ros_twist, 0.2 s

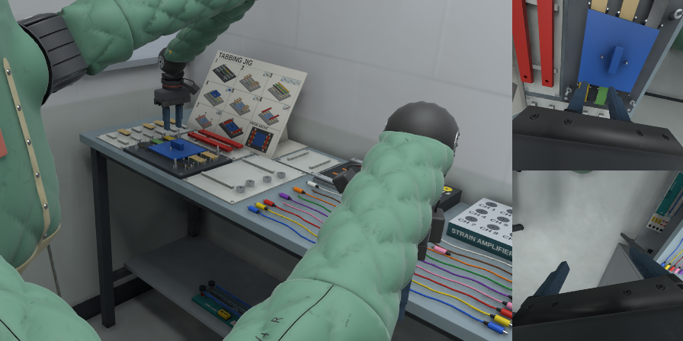R 721 -6 1073, 0 0 -100, 0 100 0, 110. L 79 975 909, 0 0 -100, -54 -84 0, 36. Base. Camera 637 -671 1500, -15 91 -39, 98 19 5

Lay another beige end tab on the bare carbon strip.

right_twist: {linear: {x: 0.001, y: -0.003, z: -0.001}, angular: {x: 0.00, y: 0.00, z: 0.00}}
right_gripper: {position: 0.110}
left_twist: {linear: {x: -0.220, y: 0.088, z: 0.002}, angular: {x: 0.00, y: 0.00, z: 0.00}}
left_gripper: {position: 0.036}
cmd_vel: {linear: {x: 0.000, y: 0.000}, angular: {z: 0.00}}
